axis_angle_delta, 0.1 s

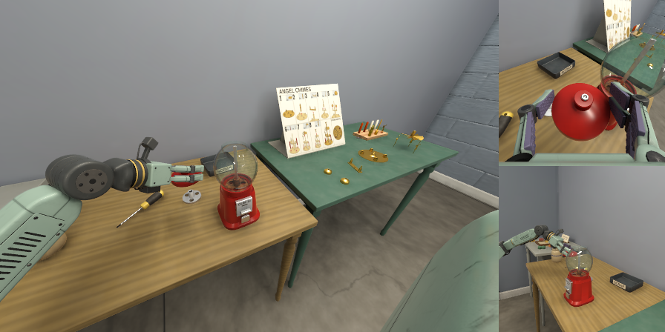R 689 -120 226, 43 -76 -49, -83 -55 12, 90. Base. Camera 231 -49 521, 70 -46 -55, -55 -83 0

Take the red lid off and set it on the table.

position: 0.1 1.5 -5.2; rotation: 0.00 0.00 1.00 7.5; gripper: 8.1
base: 0.0 0.0 0.0
